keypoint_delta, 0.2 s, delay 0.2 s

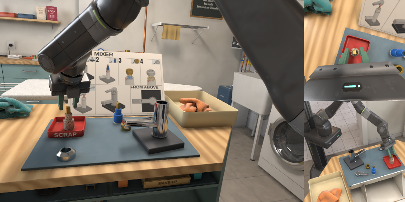R -270 230 652, -28 86 42, 82 0 57, 34. Camera 330, 2 29 96, 100 -6 0

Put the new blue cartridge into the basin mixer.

R530460534552509530571511472
